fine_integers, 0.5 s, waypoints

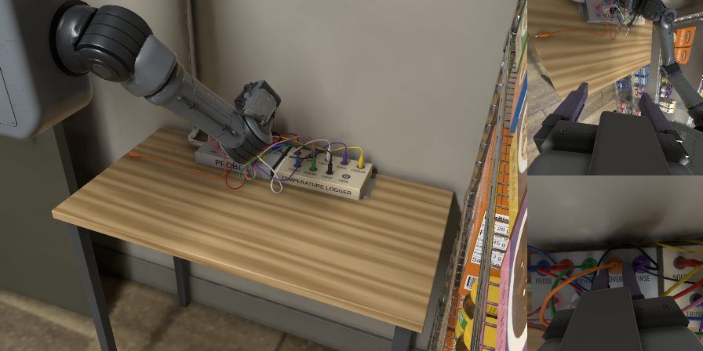R 642 -254 64, 49 5 -87, 11 -99 0, 26. L 350 145 372, 3 -73 -68, -32 -65 69, 94. Base. Camera -647 -811 844, 77 33 -54, 39 -92 0
64243,-25406,6356,-30073,-1704,-7967,2638,35047,14468,37226,23012,-3658,1948,9400,0,0,0

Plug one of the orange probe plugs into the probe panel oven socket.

59576,-25981,14603,-29992,-2548,-8044,2645,35039,14462,37255,23014,-3661,1947,9400,3,-9,2
